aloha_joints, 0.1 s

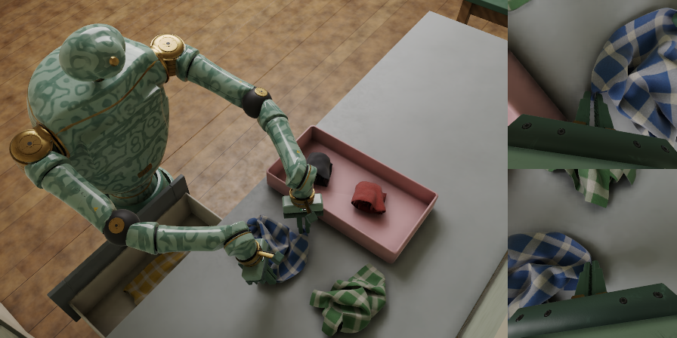R joints 86 2 -73 44 82 -78 32, 718 -31 819, 37 16 -91, 51 -86 6, 2. L joints 86 17 -73 51 98 -91 10, 692 152 814, 18 -13 -98, -75 -66 -5, 9. Torso joints 232. Base. Camera 1081 -421 2047, -42 42 -80, 76 65 -6
[1.506, 0.300, -1.272, 0.891, 1.719, -1.594, 0.171, 0.08, 1.500, 0.042, -1.279, 0.771, 1.425, -1.356, 0.551, 0.02, 0.232, 0.000, 0.000, 0.000]

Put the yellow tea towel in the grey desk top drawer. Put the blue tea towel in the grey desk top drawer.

[1.528, 0.337, -1.311, 1.021, 1.686, -1.624, 0.345, 0.05, 1.527, 0.054, -1.290, 0.816, 1.471, -1.481, 0.514, 0.00, 0.232, 0.000, 0.000, 0.000]
